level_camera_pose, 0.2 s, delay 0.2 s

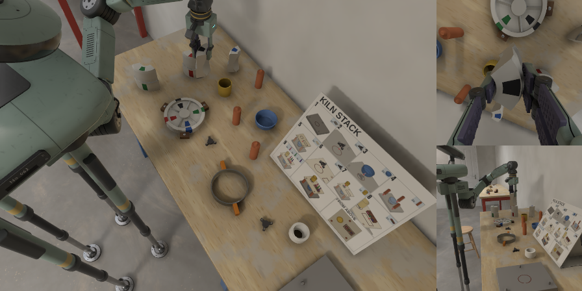R -43 721 797, 1 100 1, -90 0 44, 35. Base. Camera 1788, 1 86 51, 100 -1 0
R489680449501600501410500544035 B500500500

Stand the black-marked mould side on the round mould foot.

R473682439501600501453500588000
